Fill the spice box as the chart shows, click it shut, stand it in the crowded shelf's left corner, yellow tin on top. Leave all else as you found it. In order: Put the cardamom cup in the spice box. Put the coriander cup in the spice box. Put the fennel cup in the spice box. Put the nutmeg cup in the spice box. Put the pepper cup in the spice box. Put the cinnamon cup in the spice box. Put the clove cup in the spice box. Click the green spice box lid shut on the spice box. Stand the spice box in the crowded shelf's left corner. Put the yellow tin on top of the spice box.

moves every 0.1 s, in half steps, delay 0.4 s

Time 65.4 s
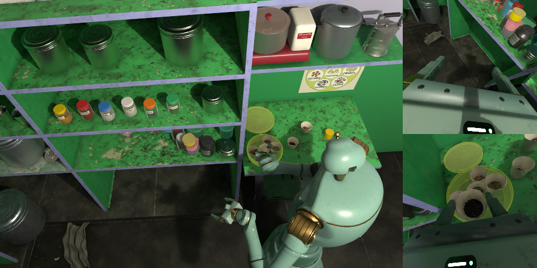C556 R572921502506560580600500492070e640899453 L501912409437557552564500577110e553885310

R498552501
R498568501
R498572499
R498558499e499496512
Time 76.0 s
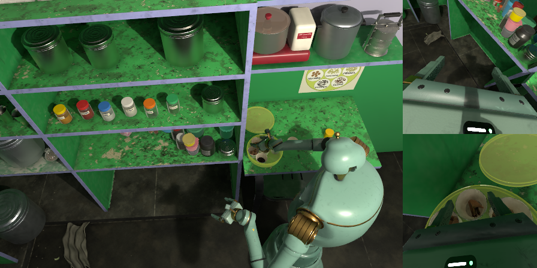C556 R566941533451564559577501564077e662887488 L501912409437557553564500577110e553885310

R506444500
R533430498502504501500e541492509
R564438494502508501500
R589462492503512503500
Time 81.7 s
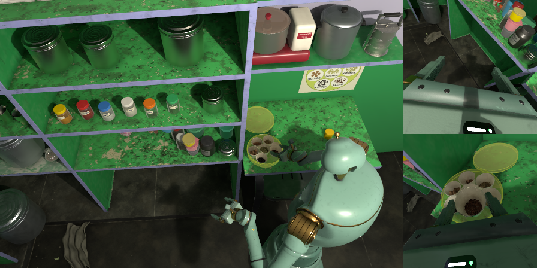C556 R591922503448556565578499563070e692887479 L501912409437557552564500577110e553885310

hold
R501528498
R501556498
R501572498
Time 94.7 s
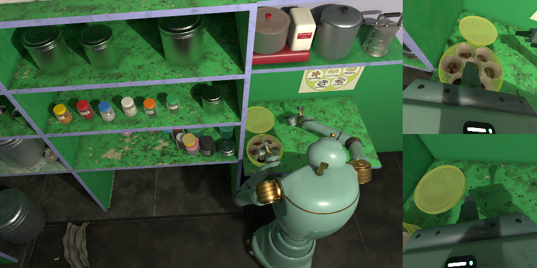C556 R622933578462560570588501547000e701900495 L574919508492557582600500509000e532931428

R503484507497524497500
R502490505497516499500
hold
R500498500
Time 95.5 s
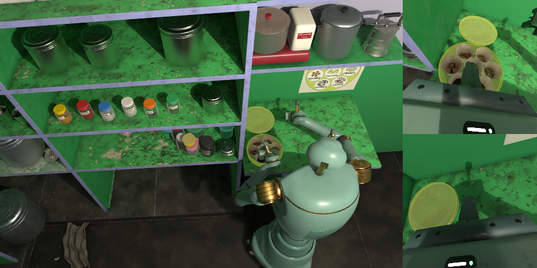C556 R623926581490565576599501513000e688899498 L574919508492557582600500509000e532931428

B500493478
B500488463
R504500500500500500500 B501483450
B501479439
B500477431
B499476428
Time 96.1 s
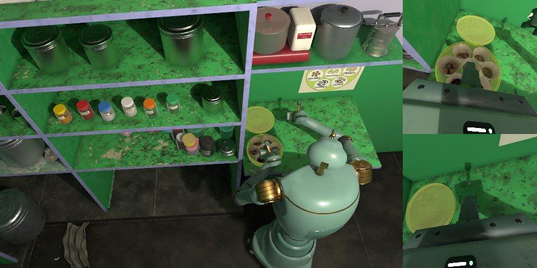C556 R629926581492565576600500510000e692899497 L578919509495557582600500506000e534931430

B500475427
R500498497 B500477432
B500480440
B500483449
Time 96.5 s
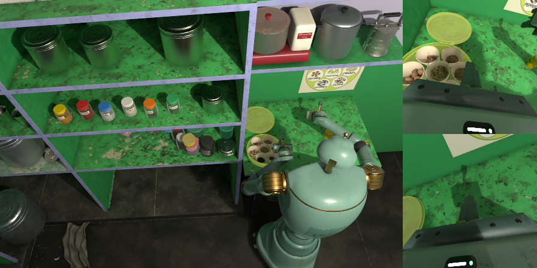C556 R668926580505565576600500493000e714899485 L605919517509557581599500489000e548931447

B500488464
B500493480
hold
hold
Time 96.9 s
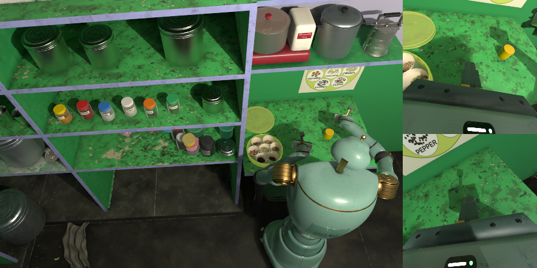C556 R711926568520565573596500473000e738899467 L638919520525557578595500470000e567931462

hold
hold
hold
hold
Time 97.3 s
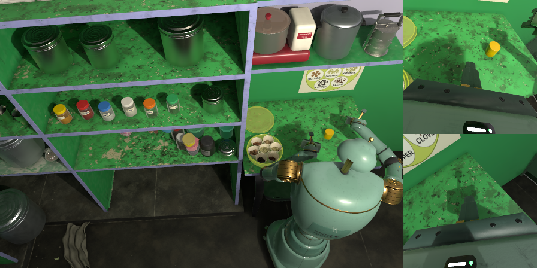C556 R726926562525565572594500466000e746899459 L649919519530557576593500463000e575931467

L477500515498492499540
L452500533497484497540
L429502548495478496540
L417502556495474493540
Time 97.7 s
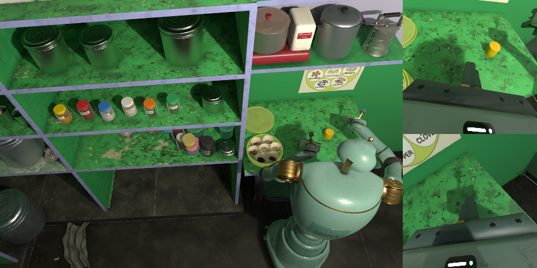C556 R726926562526565572594500466000e746899459 L649919519530557576593500463000e575931467

L411502561494470492540
L410502563494470495540
L410500563494470495530
L408500562494470495500e479490503
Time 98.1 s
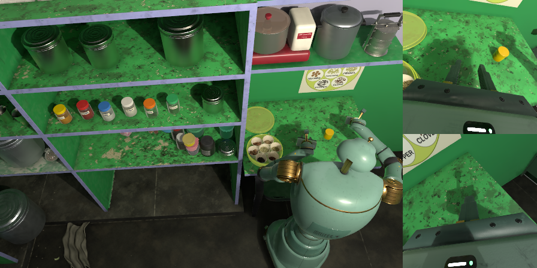C556 R726926562526565572594500466000e746899459 L640919525524558578596498472040e570930467

L411502559494470495500
L411502559494470495500
L412500560494470495500
L409502560494470495500
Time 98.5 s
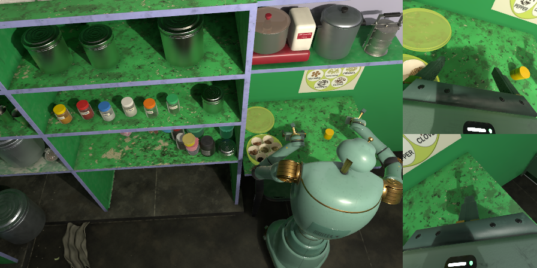C556 R726926562526565572594500466000e746899459 L621920538510561578599492494110e562926468

L411502559494470495500
L412502557494470495500e498484522
L415506557495472496500e498484522
L420514553495476496500e492482519
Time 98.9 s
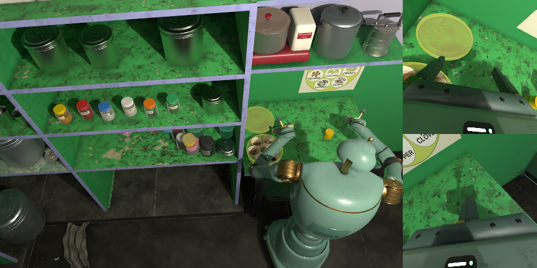C556 R726926562526565572594500466000e746899459 L602920551496565576598488516110e558924470

L426524546497482497500e485482511
L434534539498486499500
L446542534
L456546528500498500500
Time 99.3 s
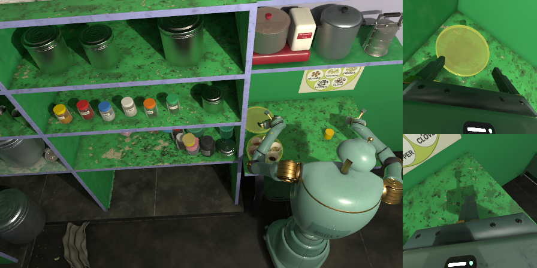C556 R726926562526565572594500466000e746899459 L583922564483569570592485537110e556920474

L464544522
L472536516
L486522507
L496508502
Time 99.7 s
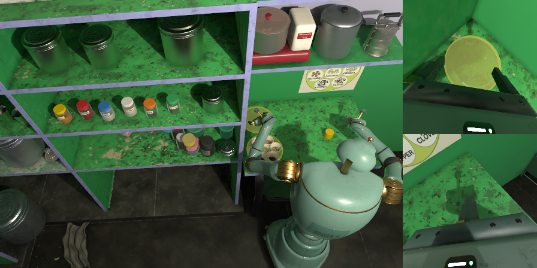C556 R726926562526565572594500466000e745899459 L570927572477571566587484546110e553916476

hold
hold
hold
hold
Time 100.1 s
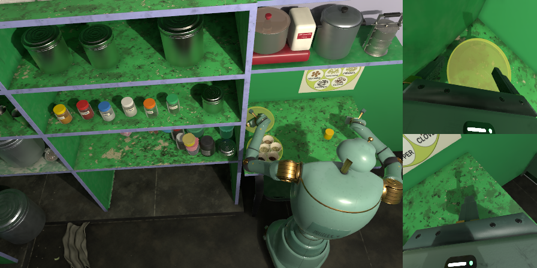C556 R726926562526565572594500466000e745899459 L563936577477571566587484547110e550915475

L503500497
hold
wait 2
L497518500
L493538502
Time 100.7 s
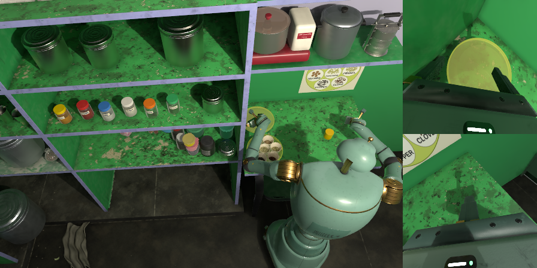C556 R726926562526565572594500466000e745899459 L563937577477571566587484546110e550915475

L492544501
L494538501
L503530503
L512522505
L520510511
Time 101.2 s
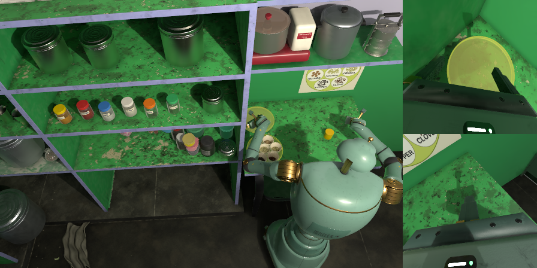C556 R726926562526565572594500466000e745899459 L563939577477571566587485547110e550916474

L526504516
L530500520
L529500521
L518498522503508500500
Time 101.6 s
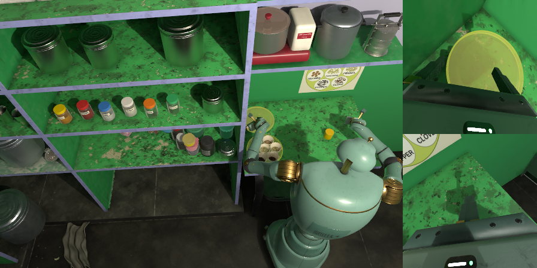C556 R726926562526565572594500466000e745899459 L563948578477571566587484546110e551917474

L502498525504516501500
L486498533506524502500
L481498542509530502500
L483496549509528502500
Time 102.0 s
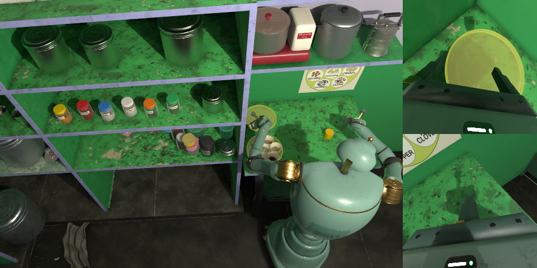C556 R726926562526565572594500466000e745899459 L569948582477571566587485547110e557917478

L489496551509520502500
L494496555509512502500
L500498554507508501500
L505498551
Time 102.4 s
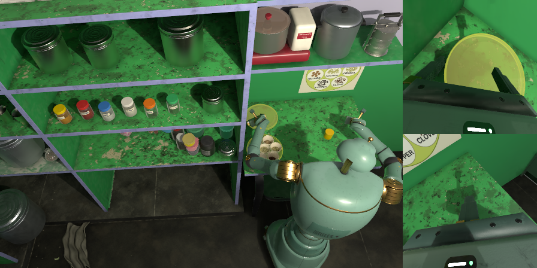C556 R726926562526565572594500466000e745899459 L567948589487568572594484531110e553913480

L510498542
L520498529
L530498514
L540498499
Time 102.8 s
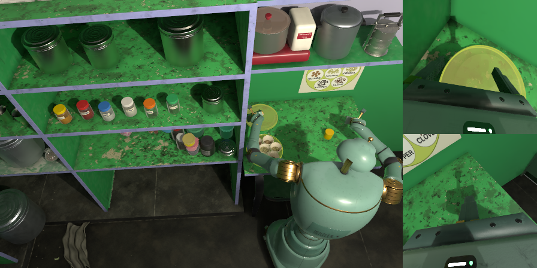C556 R726926562526565572594500466000e745899459 L566948601495564577597484520110e557907488

L547498490
L550500484e515524489
L548500483e516526487
L548500483
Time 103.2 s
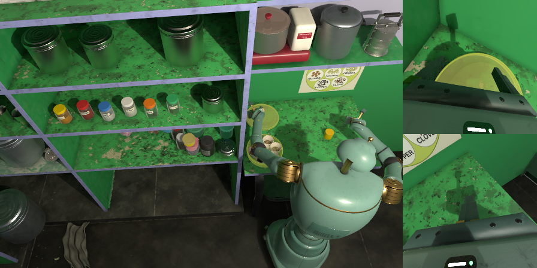C556 R726926562526565572594500466000e745899459 L570948608495564577597484519110e564904494

L547500484
L547500484
L541500485
L523500491
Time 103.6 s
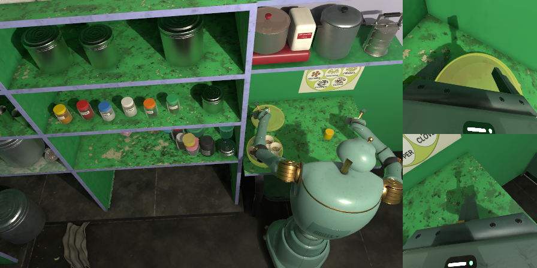C556 R726926562526565572594500466000e746899459 L580948605495564577597484520110e567908492

L508498496
hold
hold
R501500498 L497476500
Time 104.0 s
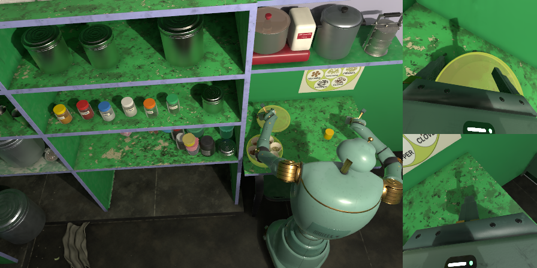C556 R726926562526565572594500466000e746899459 L589948602495564577597484520110e570912490

L498452499500502500500
R504498498501498498500 L515440494502504501500
R504498498 L541446487500508503500
R504500498503498500500 L571462480502512504500
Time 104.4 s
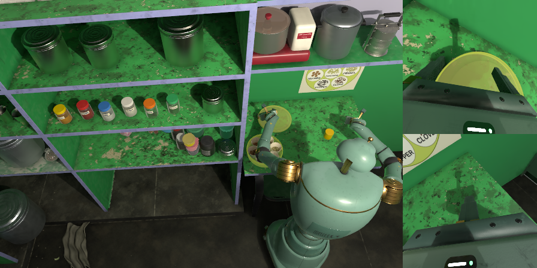C556 R726926562526565572594500466000e746899459 L590948601495564577597484520110e570912490

R504502498 L591478474502514504500
R505502497 L598488472501516506500
R504500498503498500500 L601488472501518506500e542514499
R504500498 L601488472503516505500
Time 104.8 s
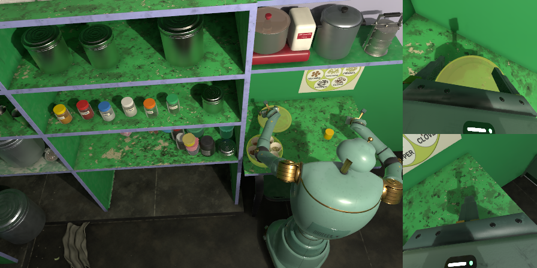C556 R726926562525564572594500467000e746899459 L594937600497563577597485516110e569911491

R504500498501498498500 L602488470503516505500
R505498497501498498500 L601486472502516504500
R505500497503498500500 L598488472502516504500
R504500498 L599490470502518504500
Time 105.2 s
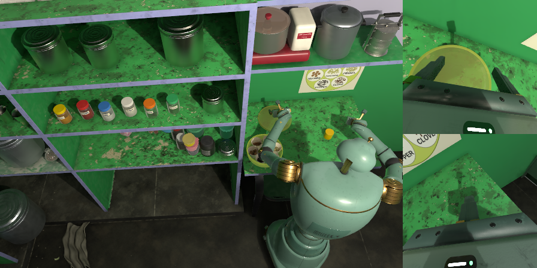C556 R727926562525563574595500468000e747900458 L614934595503562578599489505110e575913491

R504500498501498498500 L602488470502518504500
R503498500 L601486472502516504500
R503500500 L601488469501516506500
R503500500503500500500 L599488470502516507500
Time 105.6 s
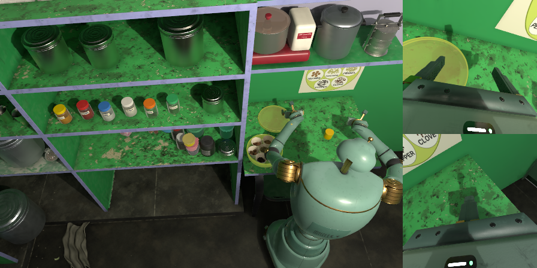C556 R728927562524562575595500470000e749900457 L635931589510561579599493493110e585915491

L594488471503516505500
L577490475503514503500
R501498498 L556492482502510501500e537494496
L528496492
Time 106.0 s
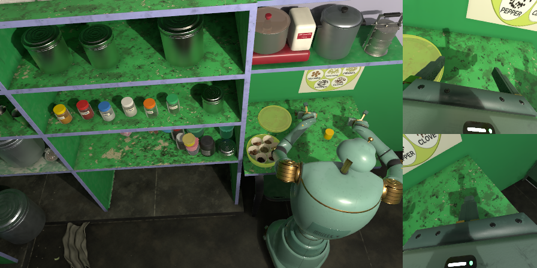C556 R729927562524561575596500470000e749900456 L654929584516561578598496483110e596913492

R501498498500498500500 L509496495500502500500
hold
hold
hold
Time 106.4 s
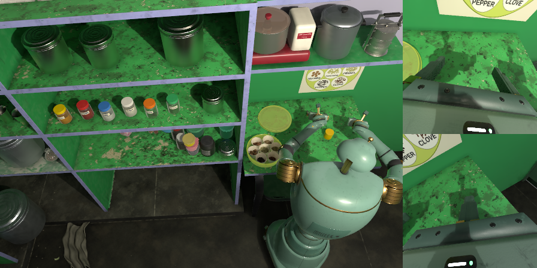C556 R729927562524560576596500470000e750900456 L672927578522560577596500472110e605911492

hold
R500498497
L497500500
hold
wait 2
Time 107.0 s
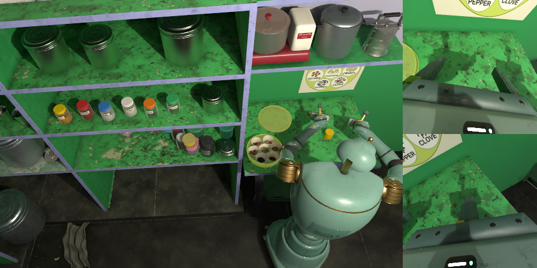C556 R730927562523560576596500471000e750900455 L675927577523560577596500471110e606911492

B500502504
B499507516
L497498500 B498515532
B496523548
B495528559
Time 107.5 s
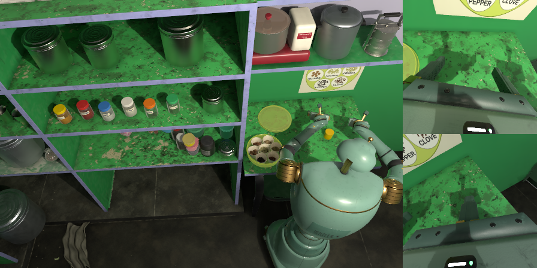C556 R730927561523560576596500471000e750900455 L674927578523560577596500471110e606911492

B495531566
B495532568
R502498499 B495531565
B495527556
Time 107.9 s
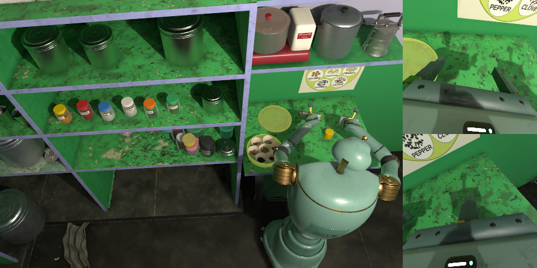C556 R716927567518560578597500478000e740900465 L659927580518560578597500477110e593911489

B496521543
B498512525
hold
hold
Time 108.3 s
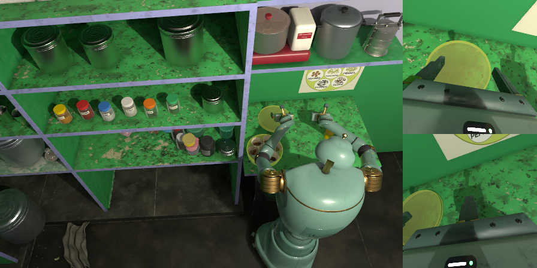C556 R664927579501561580600500499000e713900483 L606927580501560580600500499110e564911478

hold
hold
hold
hold
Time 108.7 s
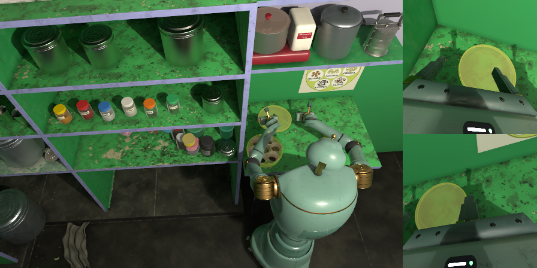C556 R643927580495560580600499507000e700900489 L585927576495560580600500507110e552911472

hold
hold
hold
R500514512 L484512509500500500460
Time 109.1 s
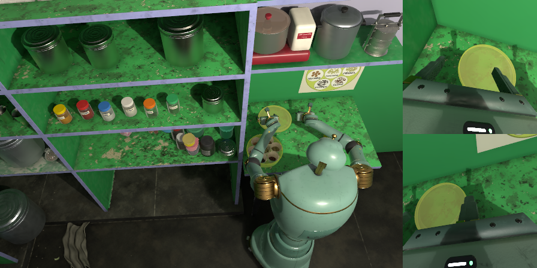C556 R643927580494560579600500507000e700900489 L586927576494560580600500507110e553911472

R500530523 L471524519500500500460
R497540532 L462532526500500500460
R496544532 L460534527500500500460
R498544533 L459534526500500500460
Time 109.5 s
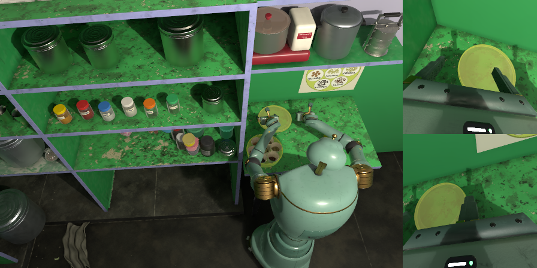C556 R644927580494560579600500507000e701900489 L586927576494560580600500507110e553911472

R497546532 L461536525500500500460
R496548525 L465540523500500500460
R494550517 L471544519502500499460
R492552509501500502500 L488550511502500499469
